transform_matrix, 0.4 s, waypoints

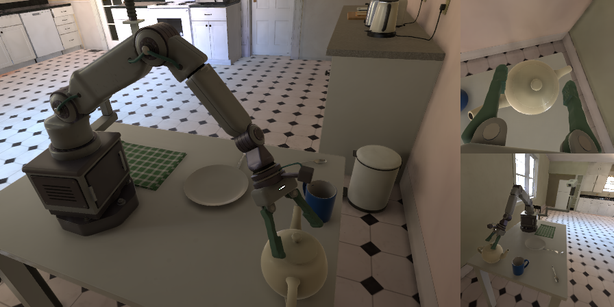R 583 -166 149, 49 -41 -77, -65 -76 0, 99. Camera 540 -561 601, -17 82 -55, 98 18 -5
matrix: 0.582 -0.653 0.485 0.583 -0.504 -0.758 -0.415 -0.166 0.638 -0.003 -0.770 0.149; gripper: 0.099

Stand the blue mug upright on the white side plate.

matrix: 0.581 -0.653 0.486 0.581 -0.505 -0.757 -0.415 -0.163 0.639 -0.005 -0.769 0.157; gripper: 0.100
